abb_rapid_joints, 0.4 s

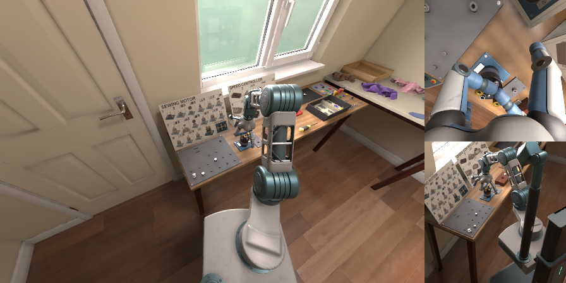R joints 18 -19 32 101 2 45 64, 636 -48 817, 5 -2 -100, 44 -90 4, 0, tips 0 -8 128, 98 0 156, 0 9 128, -97 0 156. Torso joints 529. Base. Head -1 50. Camera 17 162 1497, 64 -1 -77, -1 -100 0
MoveAbsJ [17.9,-19.3,31.8,100.6,1.7,44.6,63.9], vmax, fine, tool0;
g_MoveTo 0.0;
Set_thumb [0.0,-7.9,127.7];
Set_index [97.7,0.0,155.8];
Set_middle [0.0,8.5,127.8];
Set_ring [-97.4,0.0,155.6];
Set_torso [529.3];
Set_base [0.0,0.0,0.0];
Set_head [-0.7,50.1];

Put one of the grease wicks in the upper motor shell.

g_MoveTo 10.1;
Set_thumb [0.0,-14.7,127.6];
Set_index [105.7,0.0,151.3];
Set_middle [0.0,15.2,127.8];
Set_ring [-104.9,0.0,151.6];
Set_base [0.2,0.0,0.0];
